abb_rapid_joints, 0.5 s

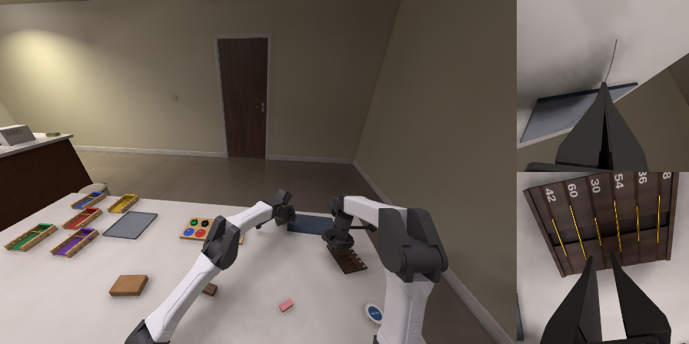R joints 3 21 97 65 89 -104, 422 -321 46, -4 1 -100, -95 -30 3, 17. L joints 38 67 35 36 88 -45, 596 -82 16, 51 -45 -73, 86 22 46, 0. Camera -69 5 672, 87 5 -48, 5 -100 0
T_ROB_R: MoveAbsJ [3.1,21.0,96.6,64.7,89.2,-104.2], vmax, fine, tool0;
T_ROB_R: g_MoveTo 17.0;
T_ROB_L: MoveAbsJ [37.6,66.7,35.1,35.5,87.5,-45.5], vmax, fine, tool0;
T_ROB_L: g_MoveTo 0.0;

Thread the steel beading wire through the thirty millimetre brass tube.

T_ROB_L: MoveAbsJ [38.5,70.3,20.4,45.2,88.3,-42.4], vmax, fine, tool0;
